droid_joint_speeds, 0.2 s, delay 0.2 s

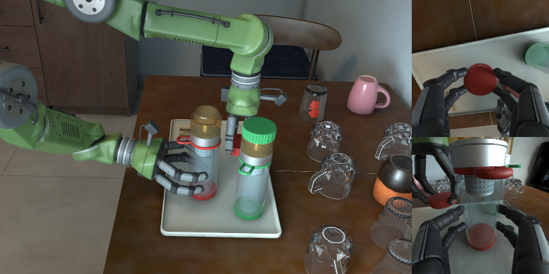R joints -64 2 30 18 64 88 13, 471 48 61, 96 -23 -18, -23 -97 0, 54, tips 18 -35 146, 18 36 147, -18 36 146, -18 -35 146. L joints -8 7 54 22 30 -99 112, 565 129 79, 1 1 -100, -29 -96 -1, 44, tips 19 30 146, 18 -30 146, -18 -31 146, -18 30 146. Torso joints 784. Base. Camera 375 -696 656, 11 82 -56, 99 -10 4

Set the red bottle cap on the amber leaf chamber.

[0.00, 0.00, 0.00, 0.00, 0.00, -0.01, 0.00, 0.69, 0.000, 0.000, 0.000, 0.000, 0.000, 0.000, 0.000, 0.000, 0.000, 0.000, 0.000, 0.000, 0.08, -0.93, 1.04, 0.35, 0.35, -0.67, 0.09, 0.77, 0.000, 0.000, 0.000, 0.000, 0.000, 0.000, 0.000, 0.000, 0.000, 0.000, 0.000, 0.000, 0.000, 0.000, 0.000, 0.00]
